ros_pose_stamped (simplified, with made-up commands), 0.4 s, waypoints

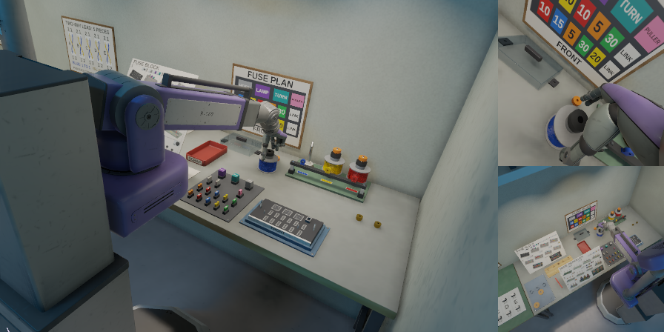R 667 -84 75, 0 0 -100, 100 3 0, 93, tips 15 -7 122, 24 101 120, 6 102 123, -8 31 78, -18 32 70. Base. Camera -396 -541 656, 77 40 -49, 50 -86 10
pose: {position: {x: 0.6672, y: -0.0835, z: 0.0753}, orientation: {x: 0.697, y: 0.717, z: -0.001, w: 0.002}}
gripper: {position: 0.0929}
thumb: {thumb_x: 0.0150, thumb_y: -0.0066, thumb_z: 0.1220}
index: {index_x: 0.0237, index_y: 0.1010, index_z: 0.1200}
middle: {middle_x: 0.0059, middle_y: 0.1016, middle_z: 0.1231}
ring: {ring_x: -0.0083, ring_y: 0.0311, ring_z: 0.0783}
little: {little_x: -0.0178, little_y: 0.0319, little_z: 0.0698}
base: {forward: 0.0000, left: 0.0000, turn_left: 0.000}

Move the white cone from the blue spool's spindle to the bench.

pose: {position: {x: 0.6675, y: -0.0836, z: 0.1026}, orientation: {x: 0.698, y: 0.716, z: -0.001, w: 0.000}}
gripper: {position: 0.0931}
thumb: {thumb_x: 0.0149, thumb_y: -0.0070, thumb_z: 0.1220}
index: {index_x: 0.0240, index_y: 0.1008, index_z: 0.1199}
middle: {middle_x: 0.0059, middle_y: 0.1018, middle_z: 0.1230}
ring: {ring_x: -0.0083, ring_y: 0.0311, ring_z: 0.0781}
little: {little_x: -0.0175, little_y: 0.0322, little_z: 0.0702}
base: {forward: 0.0000, left: 0.0001, turn_left: 0.000}
